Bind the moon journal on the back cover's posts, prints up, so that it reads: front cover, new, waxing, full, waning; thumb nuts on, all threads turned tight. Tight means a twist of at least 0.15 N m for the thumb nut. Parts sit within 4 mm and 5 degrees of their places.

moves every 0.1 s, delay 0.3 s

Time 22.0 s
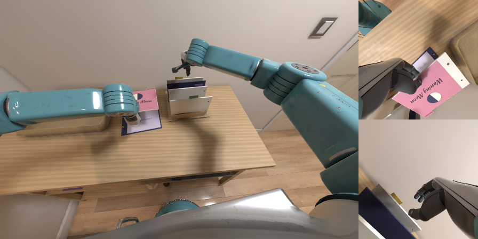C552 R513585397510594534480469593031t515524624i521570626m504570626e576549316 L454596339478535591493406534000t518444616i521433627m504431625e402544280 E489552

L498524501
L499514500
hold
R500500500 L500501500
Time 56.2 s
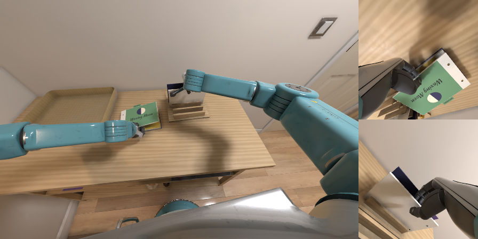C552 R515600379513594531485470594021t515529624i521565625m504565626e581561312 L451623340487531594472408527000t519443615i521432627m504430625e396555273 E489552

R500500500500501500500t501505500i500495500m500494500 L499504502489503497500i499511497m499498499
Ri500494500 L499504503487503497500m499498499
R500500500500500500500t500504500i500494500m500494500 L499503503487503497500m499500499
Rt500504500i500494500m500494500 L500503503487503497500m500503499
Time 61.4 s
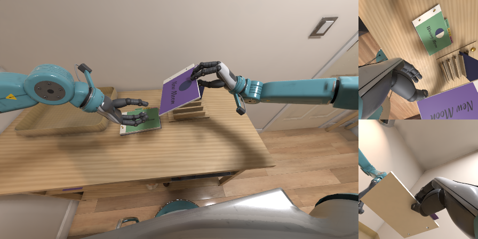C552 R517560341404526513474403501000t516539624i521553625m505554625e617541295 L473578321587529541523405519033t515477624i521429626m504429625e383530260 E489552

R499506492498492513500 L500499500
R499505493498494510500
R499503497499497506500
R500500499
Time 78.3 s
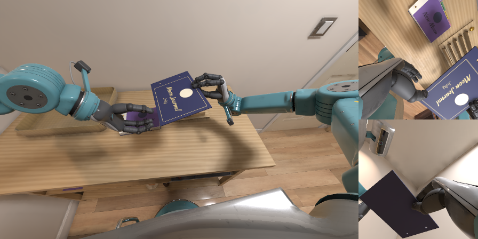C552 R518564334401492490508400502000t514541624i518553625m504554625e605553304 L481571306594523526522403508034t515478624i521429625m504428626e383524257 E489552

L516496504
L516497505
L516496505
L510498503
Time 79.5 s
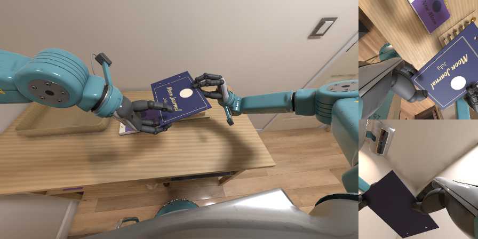C552 R518564334401492490508400502000t514541624i518553625m504554625e605553304 L495566304593527526525404511033t515477624i521430625m504429625e393516267 E489552

Lt503482492
Lt503484493i500504499
Lt503482490i500507498
Lt502482488i499511497
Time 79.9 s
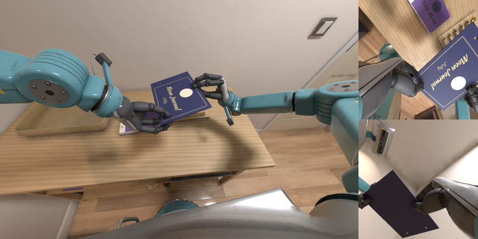C552 R518564334401492490508400502000t514541624i518553625m504554625e605553304 L495566304593527526525404511006t518455619i521437626m504431625e393516267 E489552

Lt502482488
Lt502484489
Li499513497
Rt503515495i501489496m500494497
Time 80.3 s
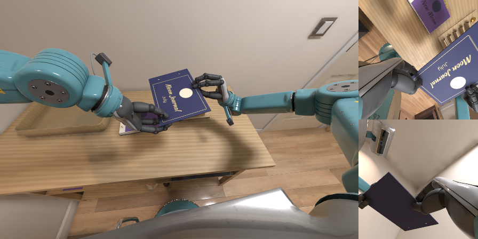C552 R518564334401492490508400502000t514541624i518553625m504554625e605553304 L496566304593526526524404511000t519446617i522436626m504431626e393516267 E489552

R500500500499500500500t501505499i501497499m500498499
Rt500499500i500501500m500501500
Ri499502500m500501500
R502499501t500499500i499502500m500502500
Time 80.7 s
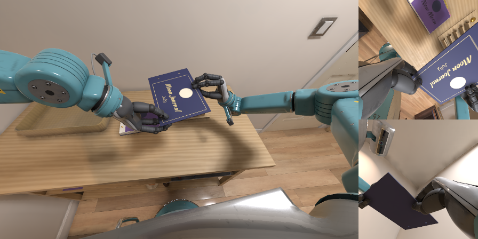C552 R518564333401492490508400502000t514541624i518552625m504555625e605553304 L496566304593526526524404511000t519445617i521435627m504431626e393516267 E489552

R509498503t500499500i499503500m500502500
R518496505t500495499i500506500m500506500
R523495506t501488499i501511500m500510500
R525495507t502484498i502513500m500512500e508493496 L500500501500499500500
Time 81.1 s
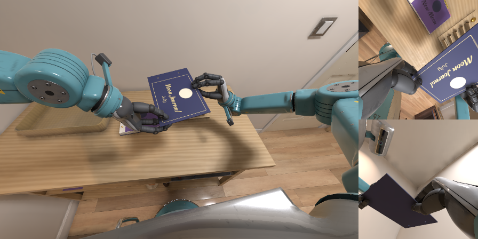C552 R518564334401491490508400503003t514538625i518554625m504556626e605553303 L495566304593527526524404511000t519445616i521435627m504430626e393516267 E489552

R526496508t501488499 L497505507500491501500
R526496508t501495500i502506500 L493509513500484502500
R518498505t500500501 L492511516500480502500
Rt500502501 L492512516500479503500
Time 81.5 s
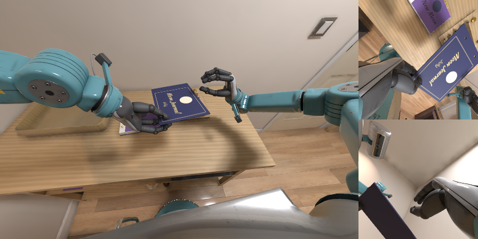C552 R527562336401491490508400503022t515528624i519564625m504566625e609551301 L495566304593527527524404512000t520445616i521434627m504431626e393516267 E489552

L491512517500479503500
L491512517500479503500
R500500500 L492512517501479503500
L493512517501479503500e517500514
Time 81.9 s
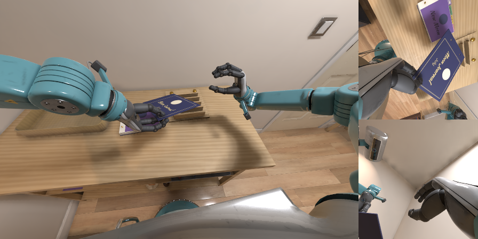C552 R534561338401492490508400503032t515523624i521570625m504570626e612550299 L492571311581530550524405518000t521445616i521433627m504431626e396513269 E489552

L493513517500479503500e518502515
L492512517500479503500e517502514
L492512518500479503500e520504515
L493512518500479503500e520505515
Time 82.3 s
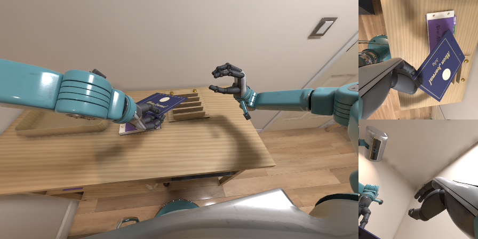C552 R534561338401491490508400503031t515524625i521570625m504570626e612550299 L488576319561532572521405525000t521445616i521433627m504431626e402513274 E489552

L494512518500480503500e522507515
L493513518501480503500e523506514
L493514519501480502500
L492516520500480502500
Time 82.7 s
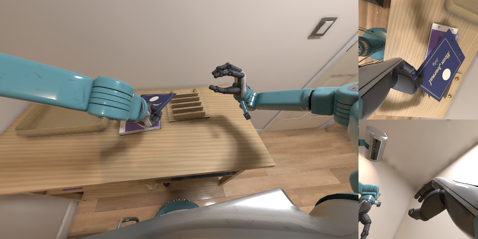C552 R534561338401491490508400503031t515524625i521570625m504570626e612550299 L484581326539535585517406530000t521445616i521433627m504431626e410514280 E489552

L491519521500481503500
L491521521500483503500
L492522521500485502500
L492523519500487502500
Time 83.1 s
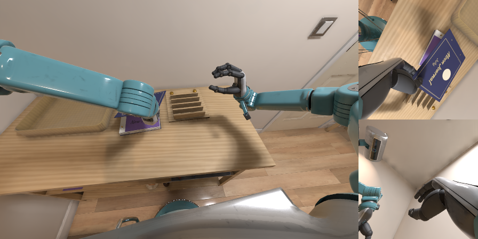C552 R534561338401491490508400503031t515524625i521570625m504570626e611550299 L479588336507535593510407534000t521445616i521433627m504431626e419519286 E489552

L493523515500490502500
L496520510501493501500e513513505
L498512505
L499504502500499500500
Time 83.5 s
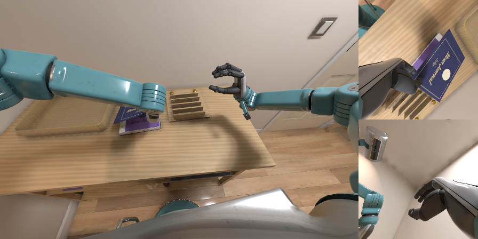C552 R534561338401491490508400503031t515524625i521570625m504570626e612550299 L474597345484535592505407536000t521445616i521433627m504431626e427526290 E489552

hold
hold
L501505499502500503500e504510502
L502512498503500506500e507518503
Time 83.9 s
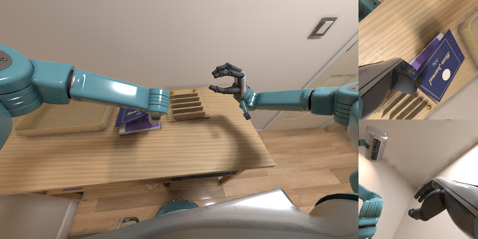C552 R534561338401491490508400503031t515524625i521570625m504570626e611550299 L473603348478535591503407536000t521445616i521433627m504431626e430530291 E489552

L503515498504500507500e510519503
L502515498504500507500e509520502
L502515498504500507500e510522502
L502514498503500506500e509518501
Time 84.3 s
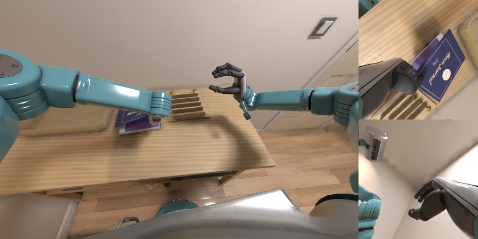C552 R534561338401491490508400503031t515524625i521570625m504570626e612550299 L473605347477532592507406535000t521445616i521433627m504431626e431534292 E489552

L502509499502500504500
hold
hold
hold
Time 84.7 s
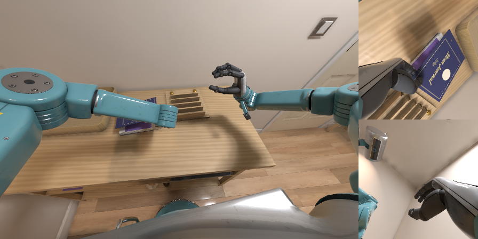C552 R534561338401491490508400503031t515524625i521570625m504570626e612550299 L474611347474525593516406530000t521445616i521433627m504431626e435542293 E489552

L500505499
L500511499
L500513499
L500512499
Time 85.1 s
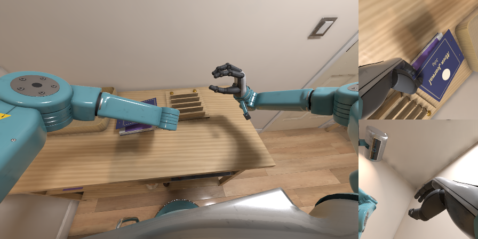C552 R534561338401491490508400503031t515524625i521570625m504570626e612550299 L474612347473524593517406529000t521445616i521433627m504431626e436543293 E489552

L500510499
L500508500
L500506500
L501505500
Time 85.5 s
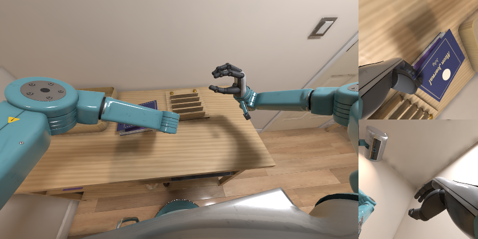C552 R534561338401491490508400503031t515524625i521570625m504570626e611550299 L474617346473524593517406529000t521445616i521433627m504431626e437546293 E489552

L500503501
L499502501
L498501500
L499501499
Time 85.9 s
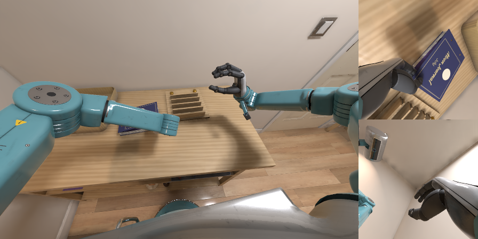C552 R534561338401491490508400503031t515524625i521570625m504570626e611550299 L474620346473524593517406529000t521445616i521433627m504431626e438548292 E489552

L500501498
L501501498
L501501500
L500502501
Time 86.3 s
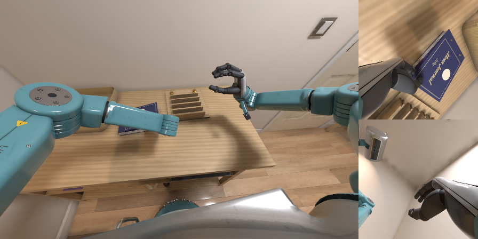C552 R534561338401491490508400503031t515524625i521570625m504570626e611550299 L474621346473524593517406529000t521445616i521433627m504431626e437549292 E489552

hold
hold
hold
Lt500492495i500508498
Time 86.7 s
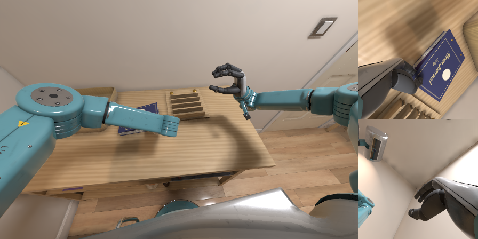C552 R534561338401491490508400503031t515524625i521570625m504570626e611550299 L474621346473524593517406529000t521445616i521433627m504432625e438549292 E489552

Lt501500500i500501500m500499500
Lt500501500i500499500
L501500501t500502500i500499500m500498500
L506500501t499502500i500498500m500496500
L511500502t499502500i500498499m500495500e507506500
L513500503t497515504i500496498m500492500e507509499
L513501503t496519506i500499498m500492500e506510498
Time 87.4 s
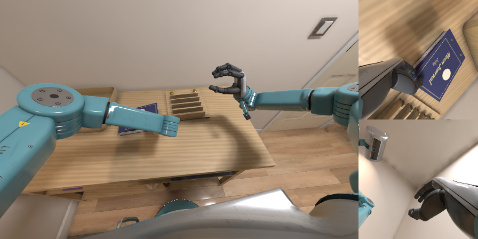C552 R534561338401491490508400503031t515524625i521570625m504570626e611550300 L474621347473524593517406529000t521447617i521431628m504432625e438549292 E489552

L513500502t496520506i500502498m499492501e507509498
L513498500t497514504i500504498m500499500e507507499
L510491495t498509502i500505499m500503500e501505499
L506484491m500506500e494503499
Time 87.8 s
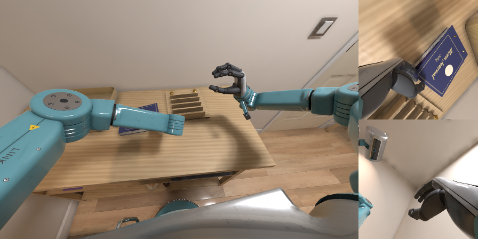C552 R534561338401491490508400503031t515524625i521570625m504570626e612550299 L479622347473524593517406529020t518461621i521428626m504424625e441552292 E489552

L503480488m500506500e491500499
L502477487i500500501m500506500e493491501
L498470490m500505500e490480503
L492462493500500500500t500501501
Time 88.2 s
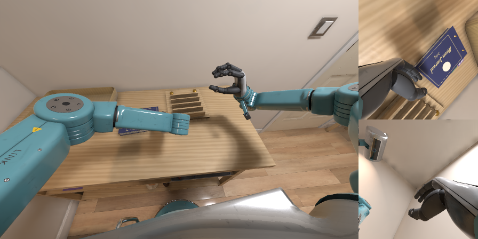C552 R534561338401491490508400503031t515524625i521570625m504570626e612550299 L483617345473524593517406529028t516472624i521433624m504427625e442555292 E489552

L489458494
L488459495
L492474497
hold
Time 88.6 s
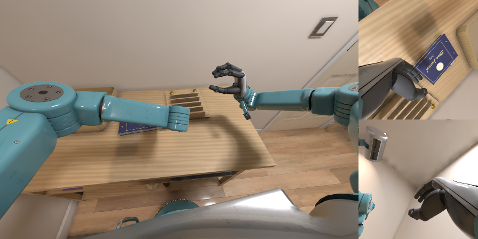C552 R534561338401491490508400503031t515524625i521570625m504570626e612550299 L481602341474524593517406529026t515473624i521432625m504433625e437548292 E489552

hold
hold
hold
B501497494
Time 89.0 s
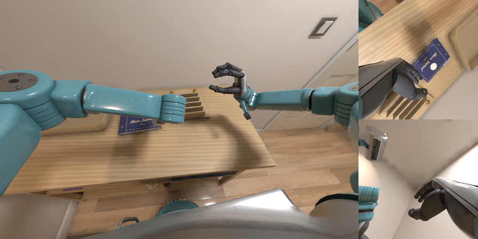C552 R534561338401491490508400503031t515524625i521570625m504570626e612550299 L479594339474524593517406529026t515474625i521433625m504433625e432541292 E489552

B503492484
B506485473
L502500501 B508479463
B510474454
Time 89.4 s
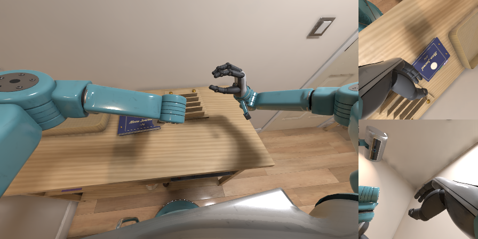C552 R534561338401492490508400503031t515524625i521570625m504570626e611550300 L479594340474524593517406529026t515474625i521433625m504433625e432541292 E489552

B511470445
B512466437
B513462431
B513459427
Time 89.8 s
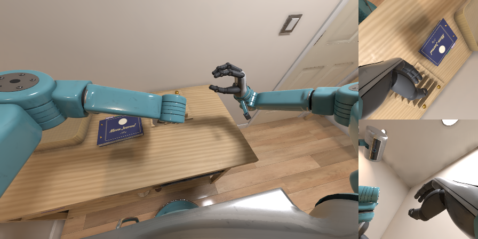C552 R534561338401492491508400503031t515524625i521570625m504570626e609550301 L479594340474524593517406529026t515474625i521433625m504433625e430541290 E489552

B514458425
B514458424
B514458424
B513459425
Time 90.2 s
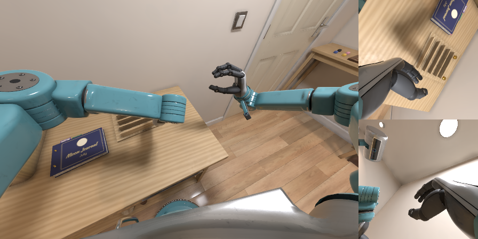C552 R534561338401492491508400503031t515524625i521570625m504570626e607550301 L479594340474524593517406529026t515474625i521433625m504433625e428541288 E489552

B513461429
B512463434
B511467441
B510472449
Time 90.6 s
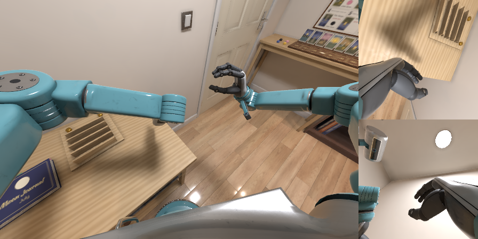C552 R534561338401491491508400503031t515524625i521570625m504570626e607550301 L479594340473524593517406529026t515474625i521433625m504433625e428541289 E489552

B509477458
B507483467
B504489478
B502494489
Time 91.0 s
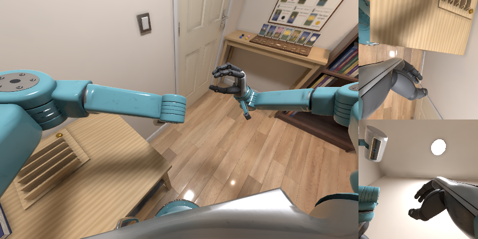C552 R534561338401491491508400503031t515524625i521570625m504570626e609550300 L479594340473524593517406529026t515474625i521433625m504433625e430541290 E489552

hold
hold
hold
hold
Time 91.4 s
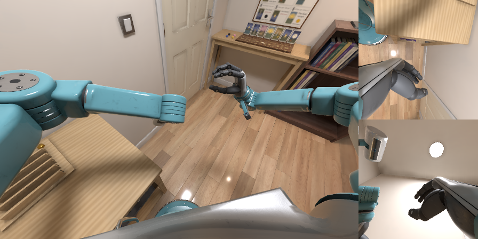C552 R534561338401491490508400503031t515524625i521570625m504570626e611550299 L479594340473524593517406529026t515474625i521433625m504433625e432541292 E489552

hold
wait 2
E510498
E535491
E568483
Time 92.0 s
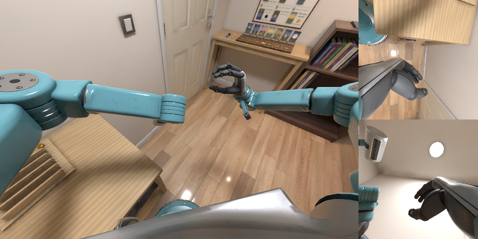C552 R534561338401491490508400503031t515524625i521570625m504570626e612550299 L479594340474524593517406529026t515474625i521433625m504433625e433541292 E489552

E597476
E613472
E610473
E589478
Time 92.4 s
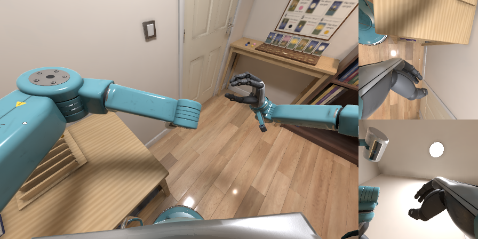C549 R553562331401491508509400501031t515524625i521570625m504570626e622551278 L499595342491524597522406526026t515474625i521433625m504433625e445542304 E499549

E555486
hold
hold
hold
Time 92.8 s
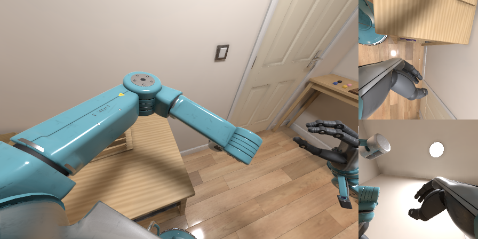C543 R592564298414491551508400497031t515524625i521570625m504570626e631553221 L548597332534524591531406513026t515474625i521433625m504433625e482545321 E525543

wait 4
Lt499504500i501494501m500498500
Lt499516502i501483503m500488502
Lt499529501i502470501m501474502
Lt500533498i502470498m502466500
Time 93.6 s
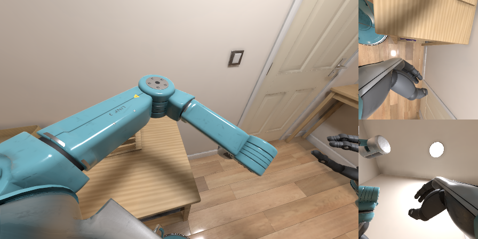C542 R596564293417491555508400497031t515524625i521570625m504570626e631553214 L553597329539524589532406512026t515474625i521433625m504433625e488545322 E528542

Lt501524496i502479496m502472498
Li501490497
hold
hold
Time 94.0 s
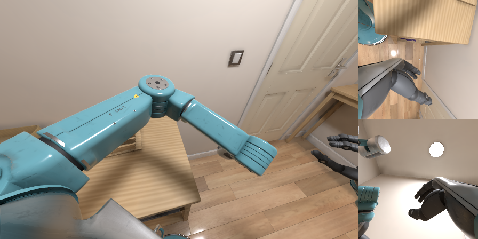C542 R596564293417491555508400497031t515524625i521570625m504570626e631553214 L553597329539524589532406512078t514499626i523404627m505410628e488545322 E528542

hold
hold
R496497503497496506500t500505500i500497500m500496500 L497509495492501501500t500491501i500503500m500504500
R492494506494493513500i500496500m500495500 L495519489483502501500t500485501i500509500m500510500
R489493508492491516500i500496500 L493522486479503501500t500484501i500510500m500512500
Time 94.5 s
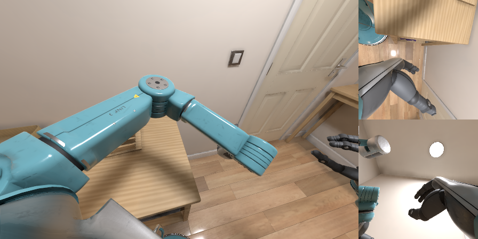C542 R596564293417491555508400497031t515524625i521570625m504570626e631553214 L553597329539524589532406512096t515512623i524397625m506394625e488545322 E528542

R490493508491490517500t500503499i500499500m500499499 L493521484478503500500t500486500m500512500
R490493509491489518500t501509498i500495499m500497499 L494519481476503499500t500486500i501507499m500512500
R491494509491489519500t500502500i500499500m500499500 L494517480475503498500t500486500i500511500m500512500
R491494509491488520500t500505499i500496499m500497500 L494514479474503496500t500493500i500511500m500512500
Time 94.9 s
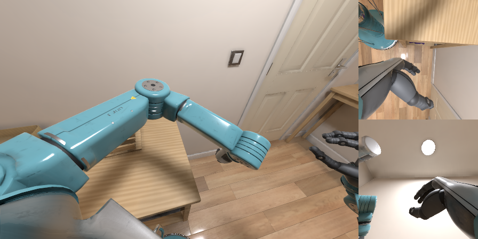C542 R593562295415483549523403506023t515528625i521566625m504566626e630555216 L552604325541541581533410529080t516499624i523406626m506402625e483548324 E528542

R491495509490488521500t499496501i500501501m500501501e495505512 L495511478474502494500t500496500i500512500m500512500
R491496509490487522500m500501500 L496505478473502491500t500498500i500505500m500505500
R492496510490486522500 L496500479473501489500i500505500m500505500
R492497511491486523500 L496495483473500487500t500501500i500501500m500501500
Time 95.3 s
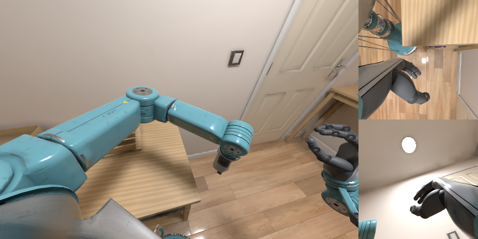C542 R589559298414465538546414524016t516533624i521564625m504564625e628558221 L549612316545566560532425558052t516484624i524417626m506417625e474555327 E528542

R492499511491486523500t500499500 L497489486473499485500t500495499i500504499m500504499
R492500511491485524500 L497483492473497483500t500499500i500502500m500501500
R493502511490484525500 L497478498474494480500t500494499i500504499m500503499
R493504511490484526500e492509512 L494472507476491478500t501487498i499507499m500507499
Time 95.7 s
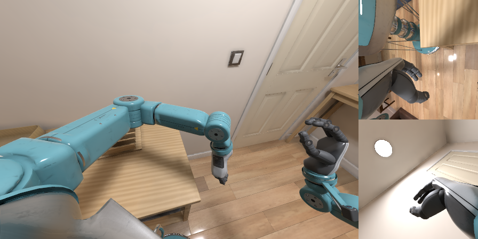C542 R586557302421446529562435544020t515530624i521565626m504565625e626561227 L548614307555576534525446580044t516482624i524423626m506424625e462564328 E528542

R492505511491484527500e492509512 L491468516478489477500t500501500i500499500m500500501
R492507512492484527500e491511511 L486465527481485476500m500498501
R491509512492484528500e490512510 L481463536484482475500
R490512512492484528500 L475462545487478476500
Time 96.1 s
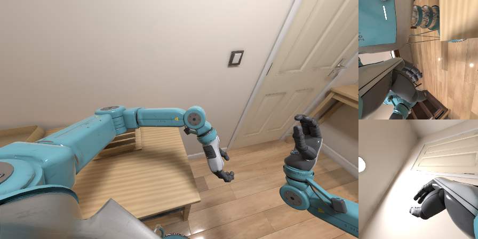C542 R583556307443421522567471569021t515529624i521565626m504565625e622565231 L547603304576564509505480598034t516477623i523428625m506428624e444572326 E528542

R490513511492484529500 L469462551489476478500
R489515511492484530500 L465464554491474481500
R487517511492484530500 L463466554493473483500
R485518510493484531500 L461466554493471484500
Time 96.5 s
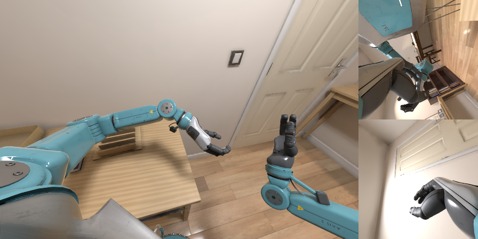C542 R581559312474406522553506585021t515529624i521565626m504565625e618570236 L540586319591537519477507597040t515481624i524425625m506426625e424577318 E528542

R485519509493485531500e488512506 L461466553492470485500
R483519508494485531500e488511506 L468470547488470486500
R483518508495485532500e488512504 L477475540483471485500
R483518508496486533500e489512503 L484483532479473484500
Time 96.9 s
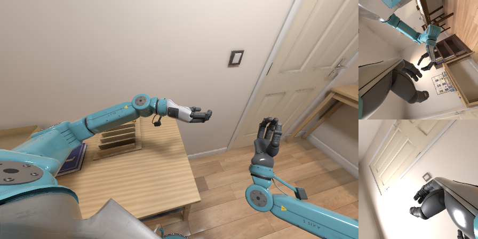C542 R577566317511406531522533592021t515529624i521565626m504565625e613577238 L524570343584519551446528579041t515481624i524425625m506426625e407576309 E528542

R483516507497486533500 L489491525476476485500
R484513507498486532500 L490501519473477486500
R486510507500486532500 L489509515472478488500
R488508507501487533500 L487518511471479490500
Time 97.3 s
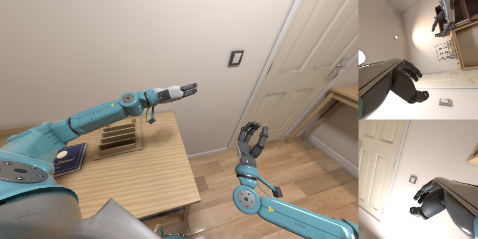C542 R571575321545422544483541590021t515529624i521565626m504565625e607582240 L512560362560519578428556542041t515481624i524425625m506426625e401572305 E528542

R488506507502488533500e496506499 L485525508471479492500
R488504507503489533500e496505499 L483531506471479494500
R489503507502489532500e497506497 L480534507471479496500
R490503507502490532500e497506496 L476535511472478497500
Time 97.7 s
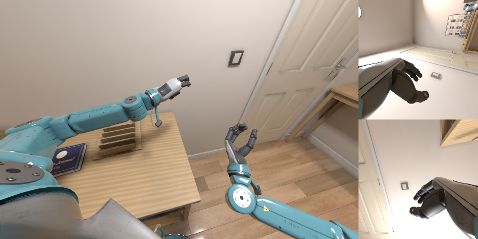C542 R565581324566450556449525582021t515529624i521565626m504565625e604587240 L506564369539543581435575491041t515481624i524425625m506426625e401569307 E528542

R490504508501491532500e496506497 L472534516475476497500
R491506510498492532500e495506499 L467532525477474496500
R492509512495494532500e495506500 L462530530479472495500
R493513514492496531500e493504503 L459527533482471495500
